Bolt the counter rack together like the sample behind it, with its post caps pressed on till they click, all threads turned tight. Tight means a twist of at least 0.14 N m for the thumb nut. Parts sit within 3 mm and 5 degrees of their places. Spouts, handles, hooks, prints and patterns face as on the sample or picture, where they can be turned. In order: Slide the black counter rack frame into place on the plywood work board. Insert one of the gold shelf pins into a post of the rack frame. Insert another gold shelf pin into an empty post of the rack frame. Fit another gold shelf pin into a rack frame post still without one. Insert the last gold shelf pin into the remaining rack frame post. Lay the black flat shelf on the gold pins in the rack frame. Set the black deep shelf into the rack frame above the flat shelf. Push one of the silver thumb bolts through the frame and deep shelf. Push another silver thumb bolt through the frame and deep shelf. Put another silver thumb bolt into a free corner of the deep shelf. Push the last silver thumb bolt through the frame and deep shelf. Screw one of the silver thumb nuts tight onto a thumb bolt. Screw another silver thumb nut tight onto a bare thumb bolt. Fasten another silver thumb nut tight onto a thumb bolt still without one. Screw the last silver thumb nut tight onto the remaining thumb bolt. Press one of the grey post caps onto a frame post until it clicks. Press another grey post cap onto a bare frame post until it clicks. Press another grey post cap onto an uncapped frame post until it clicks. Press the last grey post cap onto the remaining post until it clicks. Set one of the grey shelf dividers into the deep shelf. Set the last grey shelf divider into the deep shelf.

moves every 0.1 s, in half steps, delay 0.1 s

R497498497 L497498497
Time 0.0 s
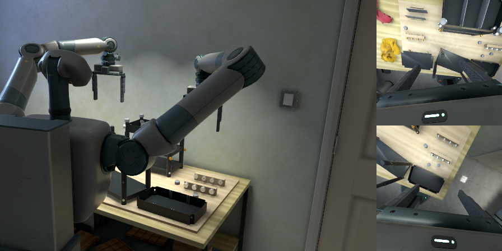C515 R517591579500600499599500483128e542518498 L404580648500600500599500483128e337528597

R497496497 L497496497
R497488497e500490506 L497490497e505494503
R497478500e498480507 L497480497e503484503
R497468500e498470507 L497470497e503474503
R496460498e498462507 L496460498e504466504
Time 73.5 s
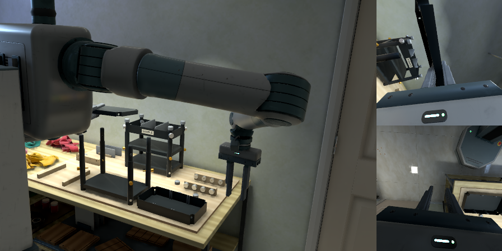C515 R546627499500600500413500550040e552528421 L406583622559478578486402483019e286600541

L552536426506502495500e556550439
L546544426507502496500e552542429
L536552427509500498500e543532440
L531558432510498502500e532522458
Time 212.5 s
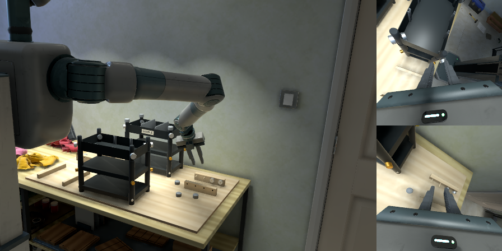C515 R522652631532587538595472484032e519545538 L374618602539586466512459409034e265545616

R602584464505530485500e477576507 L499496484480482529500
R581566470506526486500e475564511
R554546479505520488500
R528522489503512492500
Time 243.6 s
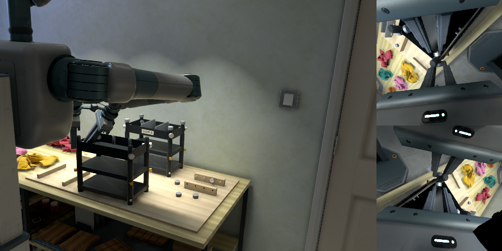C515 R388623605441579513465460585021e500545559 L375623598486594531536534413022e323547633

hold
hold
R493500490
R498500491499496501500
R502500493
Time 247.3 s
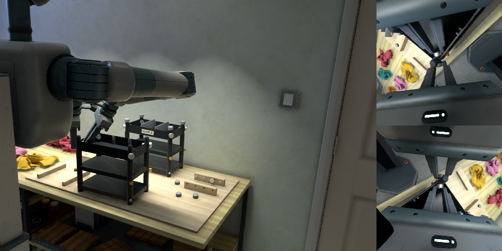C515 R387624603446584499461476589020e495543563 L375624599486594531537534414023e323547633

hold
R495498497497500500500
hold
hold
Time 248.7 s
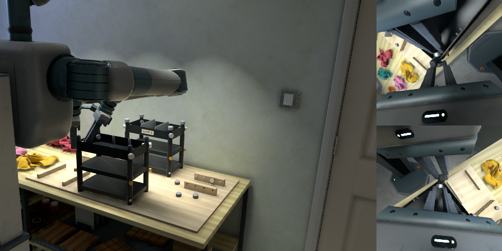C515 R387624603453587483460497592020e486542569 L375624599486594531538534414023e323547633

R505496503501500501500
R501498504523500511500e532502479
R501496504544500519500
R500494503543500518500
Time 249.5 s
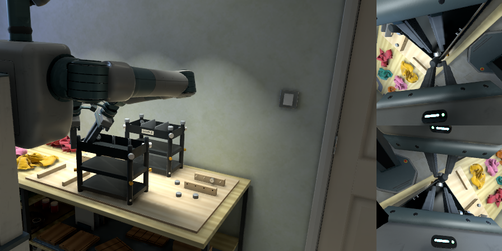C515 R388624604445584501461474588024e495542563 L375624599486594531537534414023e323547633

R489496494500500503497
hold
hold
hold
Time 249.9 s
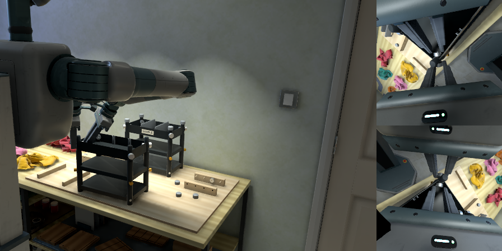C515 R388624604445584502462474589024e495542563 L375624599486594531537534414023e323547633

hold
R493496498501498501478
hold
hold
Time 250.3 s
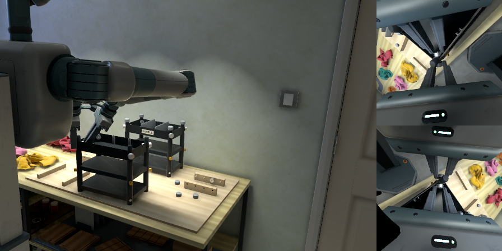C515 R387624603445583501462473588019e495542563 L375624599486594531537534414023e323547633

hold
hold
R495498497481500493500
R495498497464500487500
R495498497464500487500
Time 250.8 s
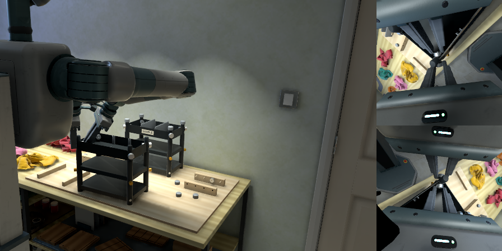C515 R387624603446584500461475589019e494542564 L375624599486594531537534414023e323547633

R495496497
R495494497492502497500
R495494497
hold
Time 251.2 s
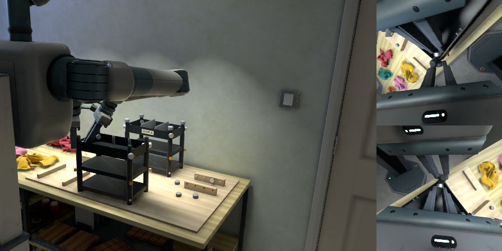C515 R387624603451586487460491591019e489542567 L375624599486594531537534414023e323547633

hold
R496496496478502493500
R496494496461502487500
R495494494464500487500
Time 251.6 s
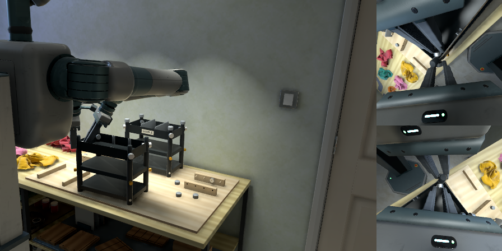C515 R387624603452586485460494591019e487542568 L375624599486594531538534414023e323547633

R493492495479500492500
hold
hold
hold
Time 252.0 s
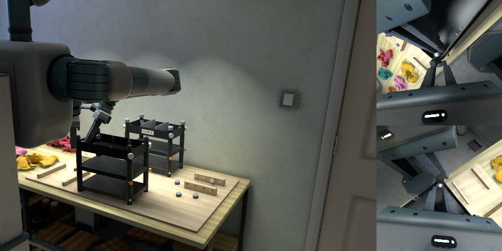C515 R387624603459586471460511591019e480542572 L375624599486594531537534414023e323547633

R496492498
R497492500498502504510
R493490498498500504521
R499496496 L506496497500500500511
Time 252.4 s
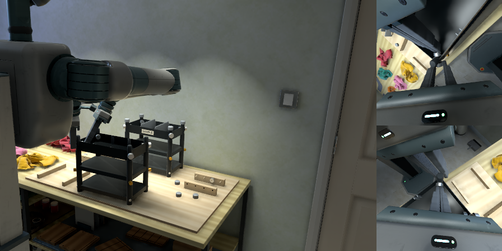C515 R388624603458586472460511591015e480542572 L375624599486594531538534414023e323547633

R504498499e500500500
R510496502
R515490505 L502490493e505480503
R519484507 L501480489e510466505
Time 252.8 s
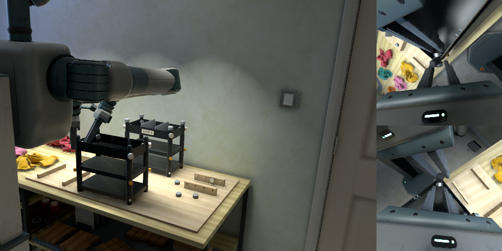C515 R388623604458586471460511591024e480542572 L375623599486594531538534414034e323547633

R524476508 L497468481e515452505
R532468512 L495458480e512452505
R551460521504498496500 L500442492e511430503
R573454531510492493500 L510422505500498500500e507398502
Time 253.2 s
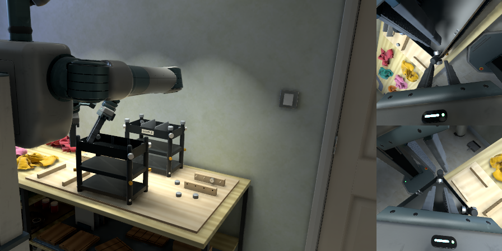C515 R392620606458586471460511591024e482540571 L375619597487594531538534414034e326540634

R608454543516486485500 L522394518502494496500e492378500
R636462550521482481500 L533372522500490492500e482378492
R653478551525478474500 L544362519502486487500e481390488
R660490550528474472500 L556358514502482482500e490400482
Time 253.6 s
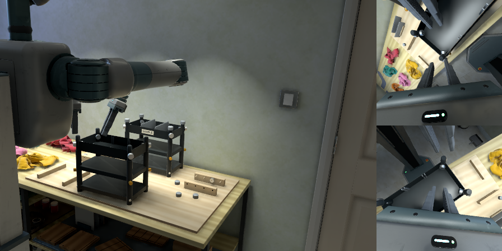C515 R409613613465591476455507589024e488532568 L378602599488594531541534415034e326521634

R665506546529470469500 L569368502503474476500e501410483
R668520543529468466500 L578380491503468470500
R667532536527466465500 L585406480502462466500
R665540532528466462500e533490473 L587434471501458462500
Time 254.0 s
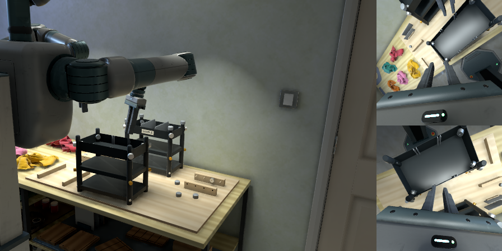C515 R437613623485598488441501580024e495525563 L389579601496595532557528423034e326504631

R663550526525466459500e530498476 L587466459498454456500
R659558521522468459508e530506473 L590488451495452453500
R654564515521468460500e528520477 L587514444493452453500
R651572512518470460500e528528475 L586536437490452453500
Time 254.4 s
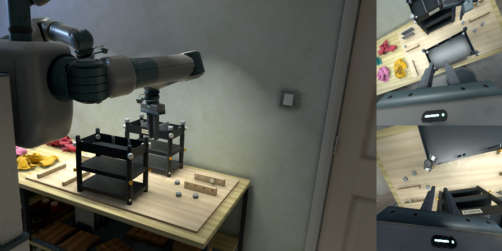C515 R466622629509600503426505567032e501524558 L405570596511594533581511442034e335499629

R647576508516470461500e525532477 L582554432487452453500
R644584502513472461500e522544483 L579570429486452451500
R638588497510474464500 L573586429481452452500
R632592494510478467500e523584474 L571596426477452451500
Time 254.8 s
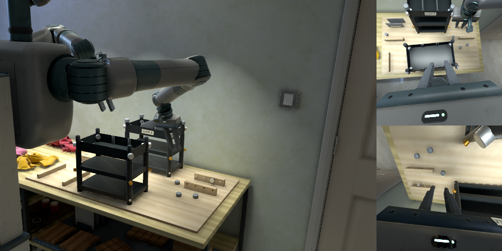C515 R493635631529594516417517553032e507529554 L420579585528590533593483469034e350507628

R628598490509480468500e521594470 L566608427476454452500
R620602487509482471500e520608463 L563612430476456452500
R607596487506486476500e510600467 L556606439475462458500
R591588485505490482500e500588479 L548598452478468463500e510688472
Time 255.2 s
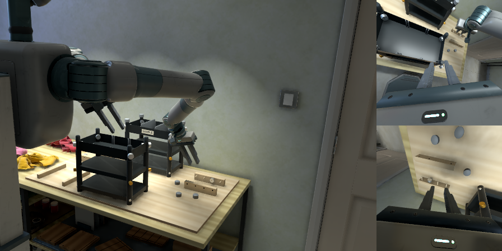C515 R517652631544586526415530544032e511544549 L433598573544584532589454499034e366533626

R574576490504492486500 L539586465480474469500e479690471
R557566495503494489500 L529574482483478475500e462666472
R538548501 L520552493488484481500e460614482
R518528500 L510528499e472560490
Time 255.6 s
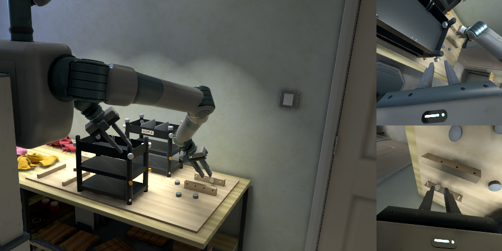C515 R532667629550581530416537539032e511556546 L442614566555578531576439521034e367564620

hold
L500500500
hold
hold
